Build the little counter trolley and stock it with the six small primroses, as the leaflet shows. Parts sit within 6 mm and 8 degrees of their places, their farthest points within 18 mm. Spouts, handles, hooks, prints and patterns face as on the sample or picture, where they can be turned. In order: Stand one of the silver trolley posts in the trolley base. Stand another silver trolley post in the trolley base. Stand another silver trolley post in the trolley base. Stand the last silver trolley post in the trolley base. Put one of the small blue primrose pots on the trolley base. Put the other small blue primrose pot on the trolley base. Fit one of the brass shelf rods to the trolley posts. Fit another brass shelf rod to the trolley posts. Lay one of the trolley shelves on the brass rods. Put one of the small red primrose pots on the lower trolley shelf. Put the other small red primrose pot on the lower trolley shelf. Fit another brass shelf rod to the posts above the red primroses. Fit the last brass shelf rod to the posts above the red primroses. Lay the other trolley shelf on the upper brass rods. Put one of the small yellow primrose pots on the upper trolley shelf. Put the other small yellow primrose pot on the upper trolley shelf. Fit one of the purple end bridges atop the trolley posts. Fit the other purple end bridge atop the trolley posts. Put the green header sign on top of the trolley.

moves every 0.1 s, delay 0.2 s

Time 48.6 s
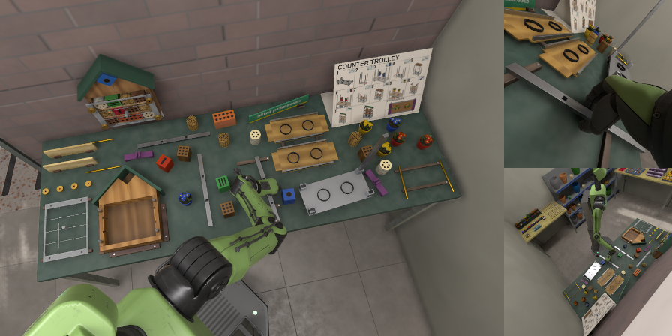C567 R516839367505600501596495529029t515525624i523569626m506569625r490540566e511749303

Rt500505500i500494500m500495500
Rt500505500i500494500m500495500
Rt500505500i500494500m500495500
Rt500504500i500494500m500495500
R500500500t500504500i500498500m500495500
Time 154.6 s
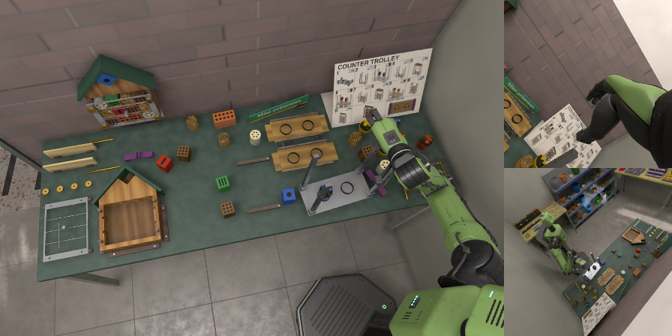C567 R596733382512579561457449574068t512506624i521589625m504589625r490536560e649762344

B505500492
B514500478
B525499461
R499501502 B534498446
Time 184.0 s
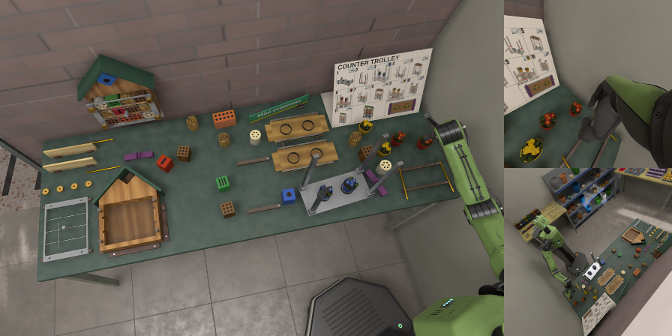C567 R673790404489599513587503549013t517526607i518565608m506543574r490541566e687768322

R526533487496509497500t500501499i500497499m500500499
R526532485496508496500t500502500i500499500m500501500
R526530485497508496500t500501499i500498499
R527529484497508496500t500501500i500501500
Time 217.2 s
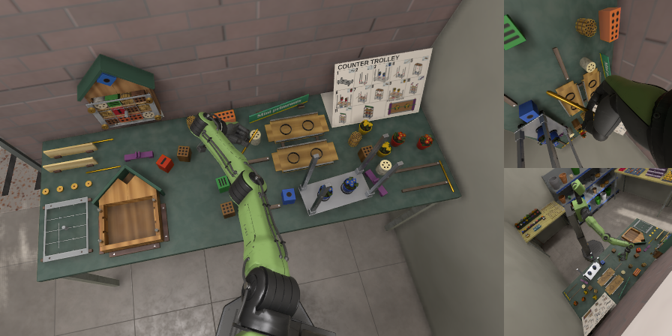C567 R501786395588536468500567575000t517538605i519553607m506544566r490536562e498738334

R528515500491488490500
R528514500491488490500
R527513500490488490500
R526513499489488490500
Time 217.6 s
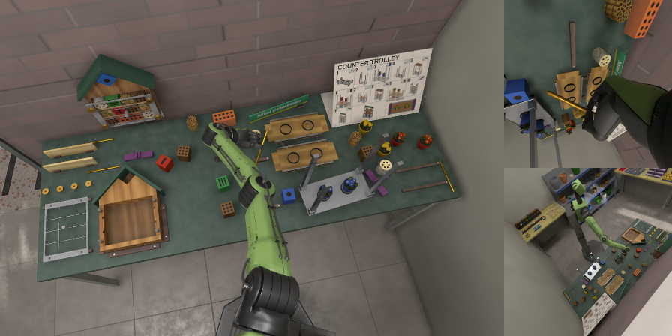C567 R513792396597518482498576565000t517538605i519553608m506544566r490536562e504743332

R526513499489488490500
R526512498489489490500
R526512498489489490500
R526512498489489490500
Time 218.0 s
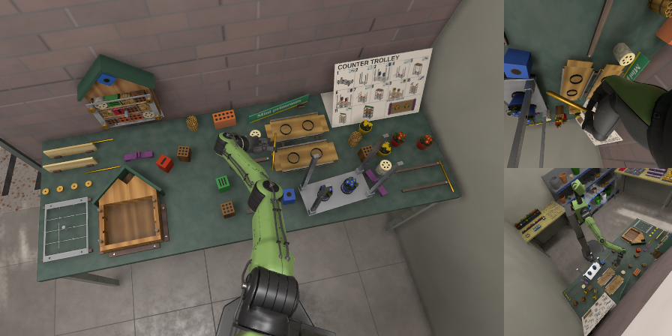C567 R527798396600500500500587549000t517538605i519553608m506544566r490536562e513747329

R525511497489489490500
R524511497488490491500
R523510496488491491500
R520508496490492492500
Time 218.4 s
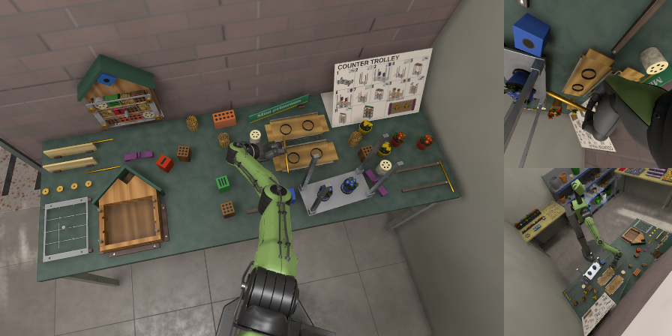C567 R538802396598487518507594535000t517538605i519553608m506544566r490536562e520750327

R515507497492494494500
R510505498495496496500
R506503499497497498500
hold
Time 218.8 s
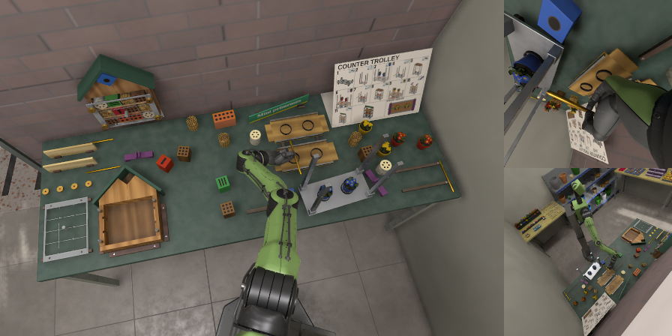C567 R545806395593480530513597522000t517538605i519553608m506544566r490536562e524752325

hold
hold
R500499499
hold
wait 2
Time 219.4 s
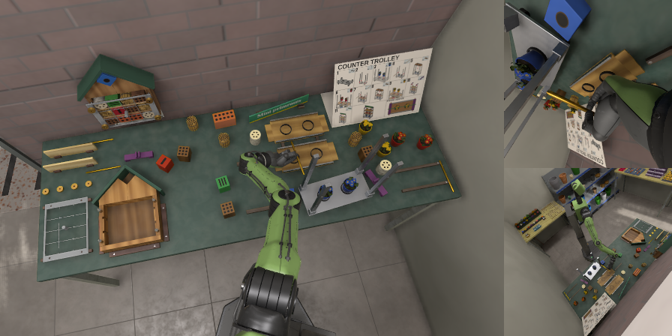C567 R546806395592480532514597521000t517538605i519553608m506544566r490536562e525752324

R501499498500500499500
R502498496500499498500
R502499493501499498500
R503499492501499498500
R503499492500500498500
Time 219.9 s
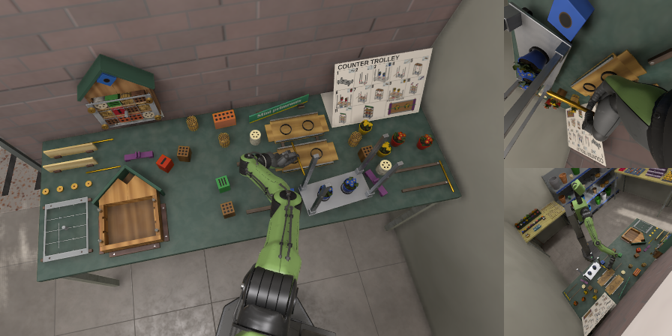C567 R547806393592477533516596521000t517538605i519553608m506544566r490536562e527752324

R502500493500500498500
R502500493
R502500493501500499500
R502499494501500499500
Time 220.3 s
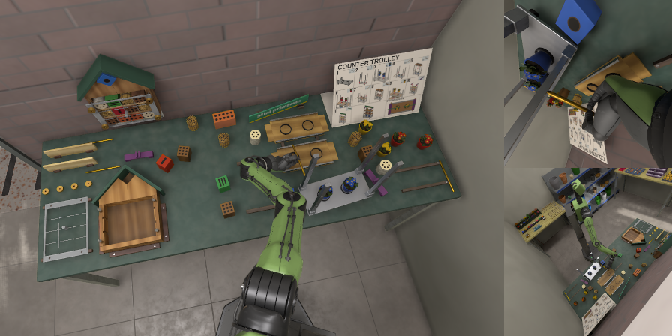C567 R548806390591475533519596522000t517538605i519553607m506544566r490536562e530752323

R501499496
R500500498
R500500499
hold
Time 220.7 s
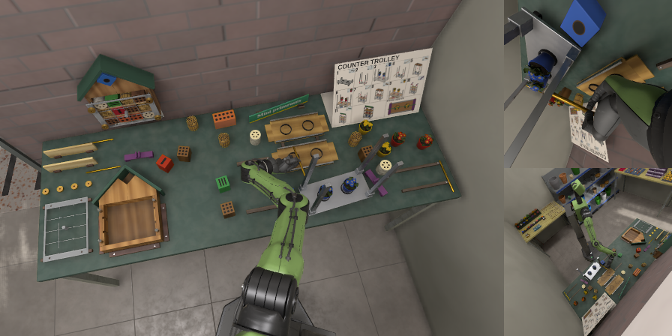C567 R548806388591474533520595523000t517538605i519553608m506544566r490536562e531752322

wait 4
R501500496500500499500
R503500491500500498500
R505500485501500497500
R506500482501500497500
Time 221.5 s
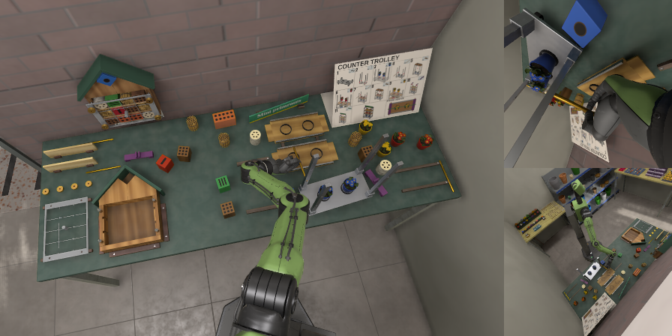C567 R549806387590472533521595523000t517538605i519553607m506544566r490536562e533752322

R506500481501500497500
R506500481501500497500
R506499482501500497500
R505499484
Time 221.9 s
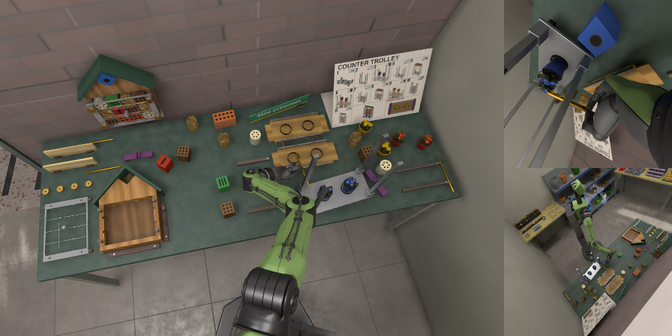C567 R551806380589468533525594524000t517538605i519553607m506544566r490536562e537753320

R504500487501501498500
R503500491
R501500495
hold
